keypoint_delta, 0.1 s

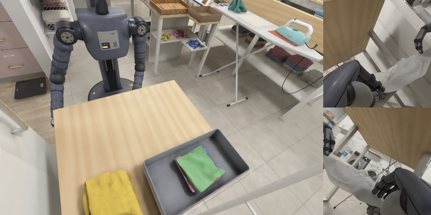R -376 924 446, 71 61 -34, 55 -79 -26, 24, tips 15 25 124, 21 64 126, 4 64 125, -12 64 122, -27 66 109. L -171 916 555, -19 62 -76, 15 79 60, 0, tips 15 -40 125, 22 -50 126, 4 -49 126, -12 -47 122, -28 -49 109. Base. Camera 1389, 9 77 63, 99 -12 0

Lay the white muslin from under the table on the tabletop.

R498497502505493497494508502t500505500i500493500m500495500r500494500l500495500 L500501500501505503499498498t505458475i496524488m501514492r500499500l500500500 B500500500
